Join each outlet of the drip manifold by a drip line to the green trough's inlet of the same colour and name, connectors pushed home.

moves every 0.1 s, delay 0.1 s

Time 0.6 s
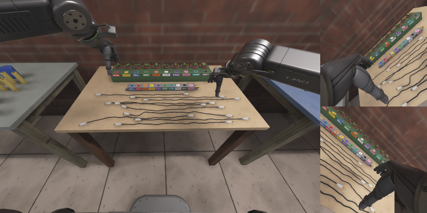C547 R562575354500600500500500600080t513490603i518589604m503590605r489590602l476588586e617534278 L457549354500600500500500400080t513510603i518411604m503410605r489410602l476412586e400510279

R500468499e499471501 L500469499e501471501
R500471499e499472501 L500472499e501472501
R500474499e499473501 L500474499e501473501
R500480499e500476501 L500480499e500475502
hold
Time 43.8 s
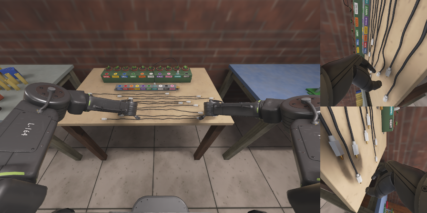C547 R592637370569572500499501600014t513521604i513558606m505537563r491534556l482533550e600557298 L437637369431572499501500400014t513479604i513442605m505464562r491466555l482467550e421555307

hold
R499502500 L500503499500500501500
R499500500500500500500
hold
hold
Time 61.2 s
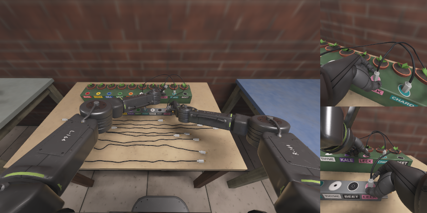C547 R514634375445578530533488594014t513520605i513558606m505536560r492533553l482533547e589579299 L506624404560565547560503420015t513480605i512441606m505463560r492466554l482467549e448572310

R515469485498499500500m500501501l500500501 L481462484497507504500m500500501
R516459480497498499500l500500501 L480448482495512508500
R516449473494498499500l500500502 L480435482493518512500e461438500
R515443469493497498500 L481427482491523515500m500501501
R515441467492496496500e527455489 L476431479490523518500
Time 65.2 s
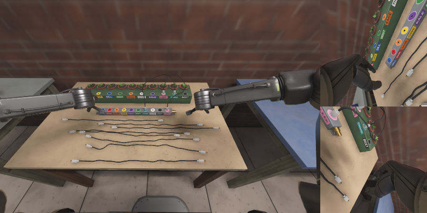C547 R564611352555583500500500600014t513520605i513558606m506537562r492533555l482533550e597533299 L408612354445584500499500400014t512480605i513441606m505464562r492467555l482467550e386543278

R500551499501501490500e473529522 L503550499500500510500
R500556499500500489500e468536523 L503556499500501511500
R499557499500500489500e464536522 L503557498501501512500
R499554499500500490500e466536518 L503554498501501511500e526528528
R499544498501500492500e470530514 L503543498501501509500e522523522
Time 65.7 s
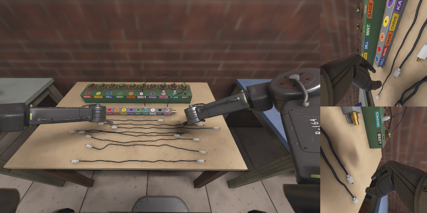C547 R564630352566575499501500600014t513520605i513558606m506537562r492533555l482533550e588543305 L408630353434576501499500400014t512480605i513441606m505464562r492467555l482467550e391550286

R500531498501500494500e477522509 L503531498501501506500e515513514
R500518498 L502518499e511513509
L501508498500500502500e506506505
hold
hold
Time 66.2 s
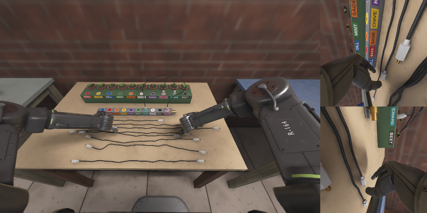C547 R564640352571571500501500600014t513520605i513558606m506537562r492533555l482533550e579551309 L409641353429571501498500400014t512480605i513441606m505464562r492467555l482467550e397557292

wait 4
R501500499
R502500499
hold
hold
hold
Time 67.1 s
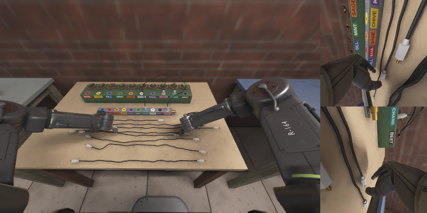C547 R564640352570571500501500600014t513520605i513558606m506537562r492533555l482533550e580551309 L409640353429571501498500400014t512480605i513441606m505464562r492467555l482467550e398556292

R500505501500499499500 L500505500
R500510502 L500510500500499500500e503511501
R500512505 L500513500e503516500
R500510506 L500513499e502515499
R500508505 L500510499
R501506502 L500508499
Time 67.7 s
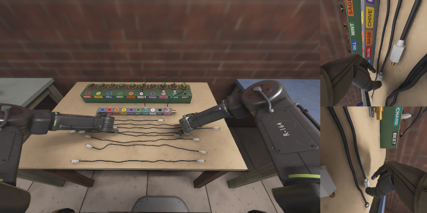C547 R564644353571570500500500600014t513520605i513558606m506537562r492533555l482533550e578554309 L408644353429571500499500400014t512480605i513441606m505464562r492467555l482467550e398560292

R500506499 L501505499
R501505497
R501504497
R501502497
L500500499
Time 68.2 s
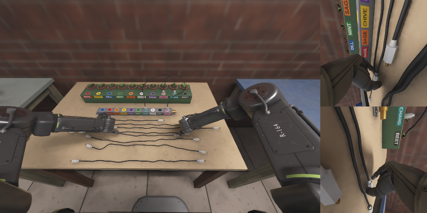C547 R564646354571570500500500600014t512520605i513558606m506537562r492533555l482533550e577556310 L409647353429571500499500400014t512480605i513441606m505464562r492467555l482467550e399562292

hold
Ri500500499
Lt501500499
Rt500503500i500495500 Lt501496500i500505500
Rt501505500i500496500 Lt501494500i501507500
R500501500i500495500 L500500499t501495500
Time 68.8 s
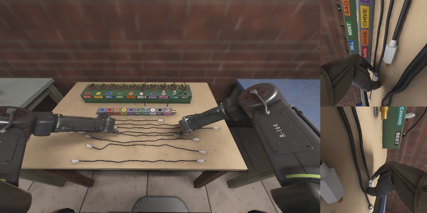C547 R564647353571570500500500600010t512523605i512555606m506537562r492533555l482533550e577556310 L408647354429571501499500400011t512477605i512444606m505464562r492467555l482467550e399562292

R500500500t501505500i501494500 Lt501495500i501508500
R500499499t501505500 L500499499t500495500i501508499
Rt501505500i501494500 Lt500495500i501509499
R501500499t501501499i501496499 L500500499t500496499i501508498
Rt501510497i502487496m500500499r500500499l501500499 Lt502486495i503517494m500500498r500499498l500500499
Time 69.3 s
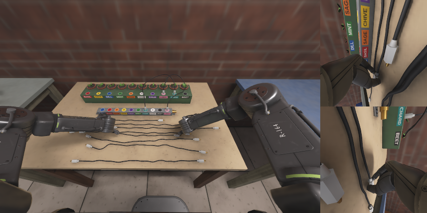C547 R564646353571570500500500600005t512527605i513552606m506537562r492533555l482533550e577556310 L408646354429571501499500400004t512473605i513449607m505464562r492467555l482467550e399562292

Rt502519492i504479491m500500497r500500498l501500498 Lt503477490i505524488m500500497r500500497l501500498
Rt503526489i505475488r500500497 Lt503474488i505526487
Rm500500497l500500498 Lm500500497r500500498l501500498
R500500499t502522491i504479490m500500497r500500498l500500498 Li505525488r500500498l500500498
Rt503524489i505477488r500500498 Lm500500497r500500498
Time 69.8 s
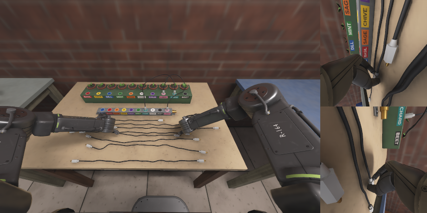C547 R564646354571570500500500600002t513529604i513549605m506537559r492533552l482533547e577556310 L408646354429571501499500400001t513472604i513451606m505464558r492466552l483467547e399562292

Rm500500497r500500498l500500498 Lr500500498l500500498
R499496499i505477489r500500498 L501496499
R498490499m500500498r500500498l500501498 L503490499m500500498r500500498l500499498
R495478500500501502500t502521492i504480491m500500498r500501498 L506478499501499498500t502479491i504523490m500500498r500500498
R492466499501503504500t501513496i503486495m500500498l500501498e505476500 L509466499502498496500t502486495i503516494m500500498l500499498
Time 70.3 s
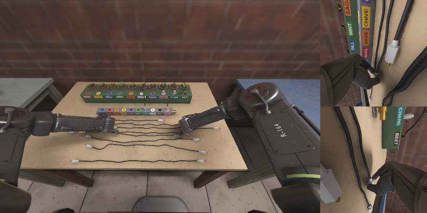C547 R564644353571571500500500600001t513529604i513549605m506537555r492534549l482534544e578554309 L409644353430571500500500400002t513472604i513451606m505463555r492466549l482466544e398561291

R486456499503506509500t500511497i502489497r499501499e505467498 L515455499503494491500t501489496i502513495m500499498r499499499e494488496
R481449499504509514500m500501499r499501499l500501499e506462497 L520449499504491486500l500499499e490478493
R475447500506513520500t501513495i501488495e507461495 L525447499506487480500t501486496i502514495e491477494
R471446500508516525500t501516494i502485494r500501499e504456493 L528446500507484476500t502483495i503516494r500499499e492476493
R469446500509518527500t502518493i503483493r500501499e499452492 L531446500508482473500t502480493i503518493e495472495
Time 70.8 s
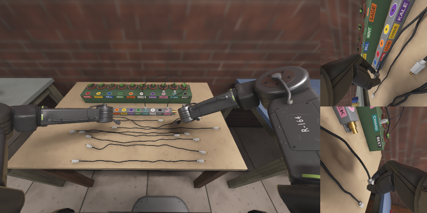C547 R556628353558581497511496599003t513528604i513550605m506538553r491535548l482535543e580543309 L416628353442582498510505401003t513473604i514451606m505462553r491466548l482465543e394554289

R468447500509519529500t502520492i504481492r500501499e501457490 L532447500509481471500t502479492i502521491r500499499e498467497
R467449503510518529500t502522491i503478490e506468489 L533448504510481470500t502477490i502524488r500499500e500468499
R466452507511517530500t501515494i503485494e510479490 L534451510510483470500t503475489i503526487e503470500
R464456514512515530500t501511496i502489496e509489493 L537455521512485470500t503478491i503522490r500499500e506477503
R462459522514513531500e507495496 L539459530514488469500t502485495i502515495m500500499e509486506
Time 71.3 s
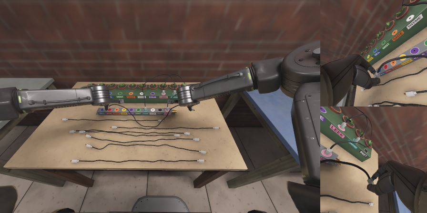C547 R542608355521598500537492592002t513528604i514550605m506538553r492536547l482535543e582528305 L430608356479598500537508408002t513472604i513452606m505462553r492464547l482465543e393543287

R460463528516511531500t501513496i501488496e503500499 L541462539515489469500t502486495i503513495
R459465531517509531500t501516495i502485495e500503501 L542464543517491469500t502484494i503516493
R459466533518509531500t502518493i503483493 L543465546517491469500t501481493i503519492
R458467533518508531500t502520492i504480491 L543467547518491469500t501479492i503521491
R458467534519509531500t502522491i504478490 L543467547518491469500t502477490i504523489
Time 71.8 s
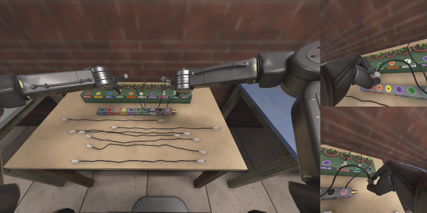C547 R524594367481596520554493584002t513529604i513549606m506538553r492536547l482535543e583527304 L447594373519596521554507416002t514472604i515451606m505462552r492464547l482465543e397539291

R458468533519509531500t503524489i505476488 L543468547518492469500t502475488i504526487
R460471531517508529500 L540470544517492471500t502475489
R464474527516507526500 L537474539516493474500
R472480521512505520500 L528481529513495480500
R481486514509504514500 L520487520509496486500
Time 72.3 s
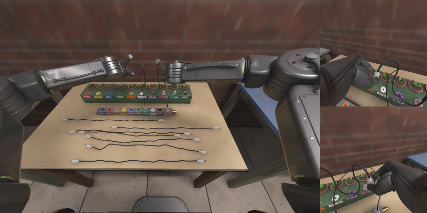C547 R507581381451575544565498576002t513529604i513549605m506538553r492536547l482535543e579532307 L464581391550575544565502424002t514471604i513451606m505462552r492464547l482465543e405543298

R489492507506502509500 L512492511506498492500
L506496504503499496500t501478491i504522490
Rt500517494i503483493 Lt500486495i502515494
Rt499510497i502489496m500500499 Lt500488496i502513496
hold
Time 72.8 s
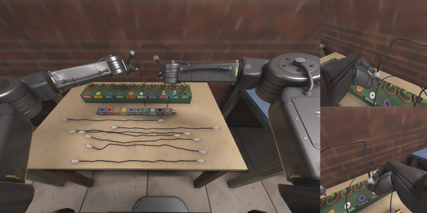C547 R503578384444567550567500574002t514529604i513549605m506538553r492536547l482535543e576535308 L468579395555567550567500425002t514472604i513451606m505462552r492464547l482465543e408546300

hold
Rt499512496 Lt500488496
hold
R501499499
hold
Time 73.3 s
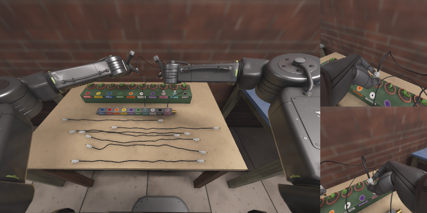C547 R503578384444567550567500574003t513528604i513549605m506538552r492536547l482535543e576535308 L468579395555567550567500425003t514472604i513451606m505462552r492464547l482465543e408546300

hold
hold
hold
hold
hold
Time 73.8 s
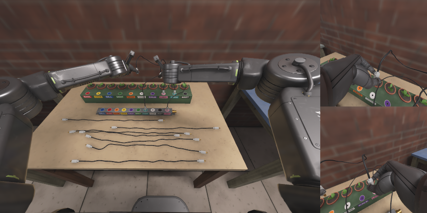C547 R503578384444567550567500574003t513528604i513549605m506538552r492536547l482535543e577535308 L468579395555567550567500426003t514472604i513451606m505462552r492464547l482465543e408546300

R497508497 L501506501501500500500
R494520494 L501515504502500501500
R488538491 L500531509503500501500
R483552488501500500500e486539508 L500543513505500502500e513525508
R479562485e482549508 L500553516506500502500e515530507
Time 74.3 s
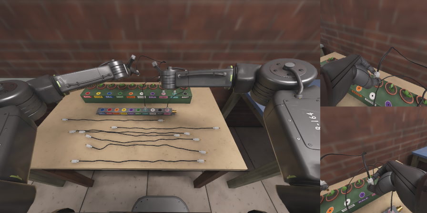C547 R501586383444567550567500574003t513528604i513549605m506538552r492536547l482535543e575539310 L468584398555566551567502425003t514472604i513451606m505462552r492464547l482465543e409548301

R477567484e481559505 L500556516506500502500t499486495i503516493
R478568483501500500500e480565501 L501555514505500502500t499483494i503519492
R479567484e482570495 L501553510504500502500t500481493i504521491
R485563487e484569490 L501548506t501478491i500522489
R490557491501501501500e488564485 L500543502502500501500t507476490i498523488
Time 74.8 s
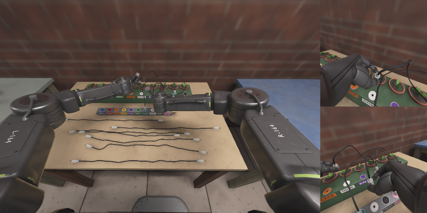C547 R491614376445566550567499575003t513528604i513549605m506538552r492536547l482535543e567566310 L468608404553564555566509426001t508471604i516452606m505462552r492464547l482465543e416563304

R496549494t500514495i502487495m500500501e490554484 L500535500t509478491i502521490
R499540496t501517494i503484494e492543485 L501528499t509485495i501514494
R500529497t501515495i503487495e494531488 L501520498t507487496i502511496
R501519498t500512496i501489496e495522491 L501513498t503487496
Ri500489496e497513494 Lt498487496i502514495
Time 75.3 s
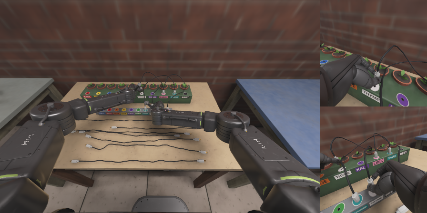C547 R490629375444566551567499574002t513528604i515549606m506538553r492536547l482535543e565581306 L468619404553564556566510426003t516472605i514452606m505462552r492464547l482465543e419569304

R501504499 L500503499
hold
hold
hold
hold
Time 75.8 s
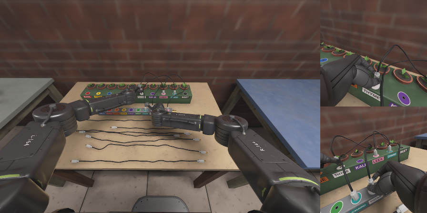C547 R490631375444565551567499574003t512528604i513550605m506538553r492536547l482535543e564585304 L468620405553564556566510426003t514473605i513452606m505462552r492464547l482465543e420571304

R501500498 L500500498
R501502498e499506497 L500501498
R501503498e499510495 L500503498
R501504498e498511495 L500503498
R500504499e497509496 L501504499
R500505499 L501504499
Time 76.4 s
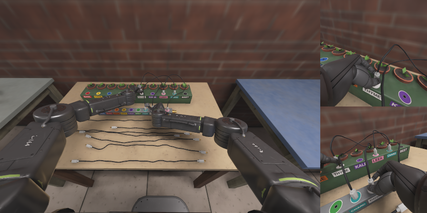C547 R490632375444566551567499574003t512528604i513550605m506538553r492536547l482535543e564587303 L468621404553564556566510426003t514473605i513452606m505462552r492464547l482465543e420571304

R500503500
hold
Rt501513496i502488496
Rt501515494i502485494
Rt501518493i503483493 Lt500486495i503515494
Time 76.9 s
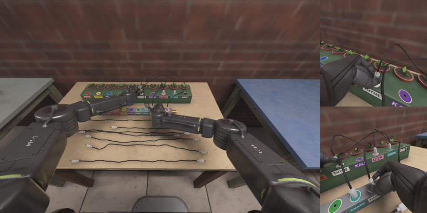C547 R490633376444565551567499574002t513528604i513550605m506538553r492536547l482535543e564588302 L468622405553564556566510426003t514473605i513452606m505462552r492464547l482465543e421572304

Rt501511496i502489496 Lt500483494i503518493
R500500499t501513496i502487496 Lt501479492i504522490m500500501
R500501499t501514495i503486495 L501500500t500484494i501517493
R499502499 L500501500t501480493i500519491
R499505499 L501504500t501483494i499517493
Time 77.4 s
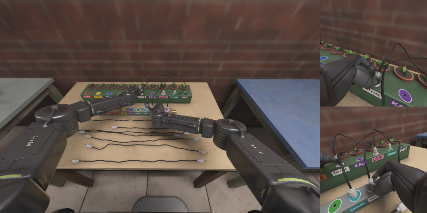C547 R490634375444565551567499574002t513529604i514550606m506538553r492536547l482535543e564588302 L468623405553564556566510426003t515473605i519453606m505462553r492464547l482465543e421572304

R499508499 L501506499t501480492i498519491
R500511499t501516494i501484493 L502508499t502477491i503522490
R500512499t501519493i502481492 L502510499t502474489i504525487
R500511499t501522491i503478490 L501511499t502472487i504528484
Rt501524489i505475488 L501511499t503470485i506531482
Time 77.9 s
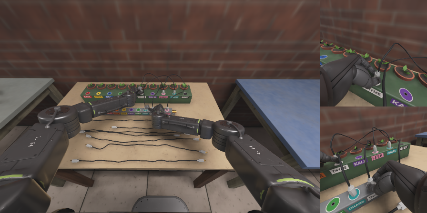C547 R490636376444565552567499574002t515529604i513550605m506538553r492536547l482535543e562590302 L468624405553564556567510426002t515472604i514452606m505462553r492464547l482465543e421573304

R499504499t501527487i506473485 L501509499t502469484i506532481
R499501499t500529485i506470483
R499498499 L502505499t501470485
R499496499 L502502499
R499496499 L502499499
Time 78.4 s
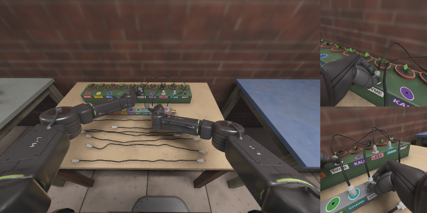C547 R490636376445565552567499574001t514530604i514550605m506538553r492536547l482535543e562590302 L468625405553563557567511426001t517471604i514452606m505462553r492464547l482465543e422575304

L502497499
L502496499
R500497499
hold
hold
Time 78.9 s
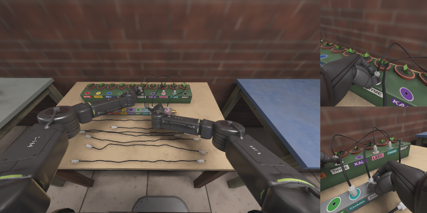C547 R490635375445566551567499574001t512530604i513550605m506538553r492536547l482535543e563589301 L468624404553564556567510426001t515471604i513452606m505462553r492464547l482465543e421574303

R501499499t502522490i504476488 L501499499t501476490i505526487
R501501499t501508497i501491497 Lt500492498i501509497
Rt500499500i500501500 Lt500501500i500499500
R500500499t500499500i500501500 Li500499500
Rt500499500i500501500 L501499499t500501500i500499500
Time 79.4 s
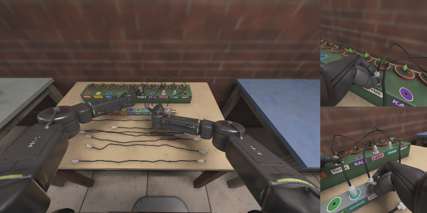C547 R490635375444565551567499574004t512528604i513552606m506538553r492536547l482535543e563590302 L468624404553564556566510426004t515473605i513450606m505462553r492464547l482465543e421574304

Rt500498500i500501500 Lt500502500i500499500
Rt500494500i500505500m500500501r500499501l500499501 Lt500505499i499494499m500500501r500501501l500501501
Rt500493500i499507499m500501503r500498503l500500502 Lt499508500i499490499m500501504r500500503
Ri499505499m500500505r500499505l500499503 Lt499505500i500493499m500501503r500502505l500502504
Rm499500505r500499504l501498503 Lt499502500i500497500m500501506r500501503
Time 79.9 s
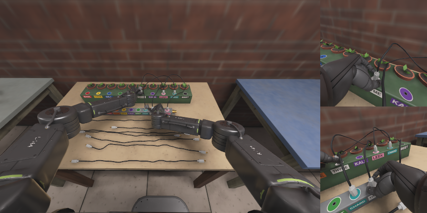C547 R490635375444565551567499574013t512522604i513558605m506538555r492534549l482535544e563590301 L468624404553564556566510426014t514479604i512442605m505463555r492464549l482466544e421574303

R501499498m499499504l501499504 L500498498r500502503
R503497497i500499501r500500502l500500503 L498496496i500501500m500500502r500501503l501500501
R506493494t500500501m500500502r500500502 L496493494t499500500m500500502l501500501
R510486490500498499500i500499500m500500502l500500501e516492502 L492486490500501500500r500500502l500500501
R514478485499497498500r500500502e525487503 L487478486499503501500m500500502l500500501
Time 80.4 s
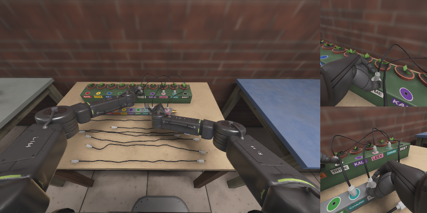C547 R491634374444566551567499574015t512520605i512558606m505537560r492534554l482533549e565589301 L467623403553564556566510426014t513480604i513441605m505464561r492467554l482467548e419573303

R517466480498492496500e535478504 L485465484496507503500r500500501l500500501e470466494
R518454476496487493500m500500501l500500501e542469505 L483454483493513506500m500499501l500500501e469451494
R518442473494480490500e546457505 L483441484490519509500l500500501e473433495
R517435471492475487500e545448505 L484434485487524512500l500500502
R520436472491473484500e543444502 L483433484486525514500
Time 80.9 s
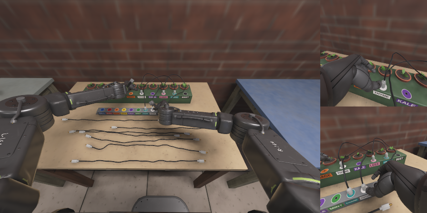C547 R497619366443572540555498583014t512521605i513558605m505537562r492534555l482533550e577581303 L461608398555571543554508417015t513480604i513442605m505463562r492467555l482467549e409560300

R525443474491474482500e539442499 L480438481487524516500
R536457479491477478500 L477452473488521520500
R547471484491481474500 L474468465490517524500e485465481
R557486489492486470500 L472485456491514529500e481479479
R565496492493489468500 L469498451492511532500e478490478
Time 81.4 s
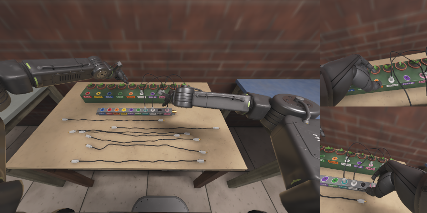C547 R513602357462591513525497597014t512521605i513558605m505537562r492534555l482533550e595557302 L451589386539591514526503403015t513480604i513442605m505463562r492467555l482467550e402532294

R569503493494491466500e522469486 L467506448493509534500e478495478
R571506494494491465500e518462487 L465510448494508535500e478502479
R571507495494492465500e512456489 L464514452495507536500e481505482
R572508495494492465500e509459489 L462519456495507536500
R573508496495493465500e509469489 L459526462495507536500e488512490
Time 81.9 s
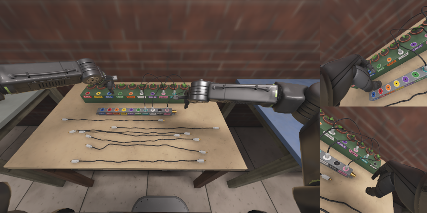C547 R538604355501600505512495599014t512521605i513558605m505537562r492534555l482533550e602546297 L438593368500600504514504401015t513480604i513442605m505463562r492467555l482467550e394531286

R572508496495493465500e510481489 L458530467495507535500e491513493
R568508496495493467500e509490490 L459532472495506533500
R560507496496494470500e508495492 L463530476495506529500
R547506496496495477500e506497494 L472523482496504523500
R533504497498497483500 L480516487498503516500
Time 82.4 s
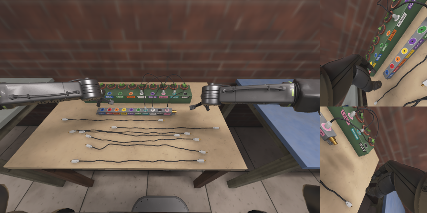C547 R567607354545589501500499600014t512521605i513558605m505537562r492534555l482533550e607537292 L419605355454589500503501400015t513480604i513442605m505463562r492467555l482467550e390536283

R519502498499498490500 L489509492
hold
hold
L499500498500500501500
L500499499
